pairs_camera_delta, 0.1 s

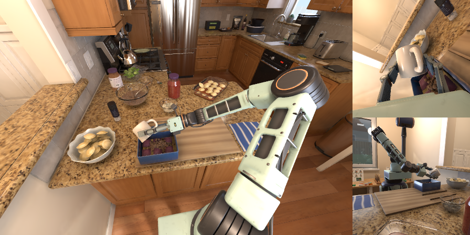R -150 69 638, -96 27 4, 2 -7 100, 76. Base. Camera 1552, 0 -73 -68

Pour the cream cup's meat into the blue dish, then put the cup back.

position x=-1 y=+0 z=-4 rotation rx=+2.6 ry=-2.4 rz=+1.9 grip=-10 | base forward=+0 left=+0 turn_left=+0.0
